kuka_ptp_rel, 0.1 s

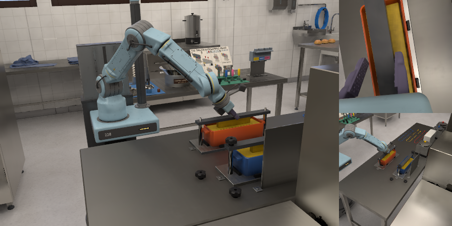R joints -16 47 26 88 24 34 85, 548 432 119, 0 65 -76, 100 0 0, 48. Torso joints 531. Base. Camera 1532 -162 533, -90 29 -33, 32 95 -4

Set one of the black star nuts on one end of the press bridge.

; hold
